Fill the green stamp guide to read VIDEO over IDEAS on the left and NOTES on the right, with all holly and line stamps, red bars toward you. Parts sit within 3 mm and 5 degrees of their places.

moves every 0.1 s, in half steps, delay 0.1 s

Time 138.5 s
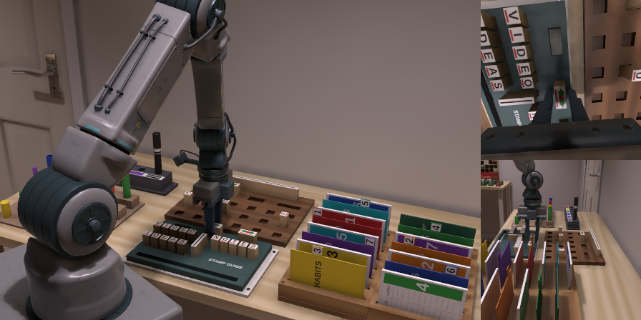C525 R489675541499600501541500591026e483543494

R509476548500500500505
R516490583
R520496610
R522500629
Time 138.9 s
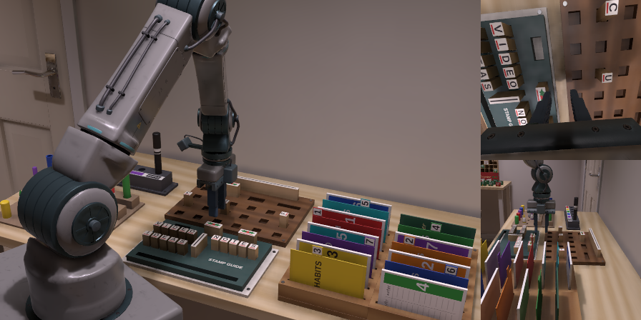C525 R491671552499600501541500591031e484544494

R524502634
R524502634
R526504630
R522508612
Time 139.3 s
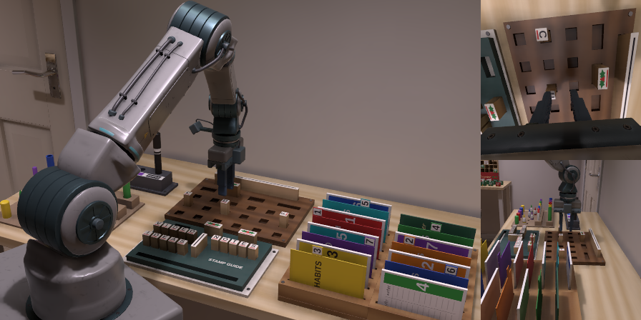C525 R495671579499600500541500591031e486558507

R517512588
R510510552
R506508525
hold
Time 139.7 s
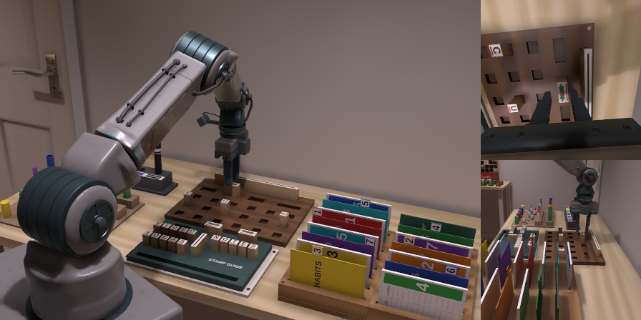C525 R498673594499600500541500591031e485573517

hold
hold
R500506500
R500516500
R500526500
